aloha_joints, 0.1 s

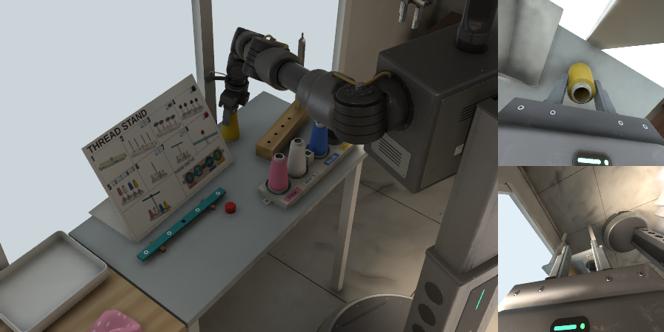R joints 120 37 -126 96 -70 21 -135, 549 -341 327, 0 0 -100, -99 -17 0, 38. L joints 79 2 -119 31 -61 9 -20, 695 216 82, 15 10 -98, 56 -83 0, 46. Torso joints 804. Camera -676 965 1309, 63 -38 -68, -51 -86 0
[1.383, 0.042, -2.070, 0.533, -1.070, 0.155, -0.345, 0.41, 2.087, 0.654, -2.205, 1.678, -1.226, 0.367, -2.355, 0.35, 0.804]

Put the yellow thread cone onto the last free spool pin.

[1.415, 0.072, -2.037, 0.612, -1.096, 0.119, -0.320, 0.34, 2.088, 0.655, -2.205, 1.681, -1.226, 0.366, -2.353, 0.35, 0.804]
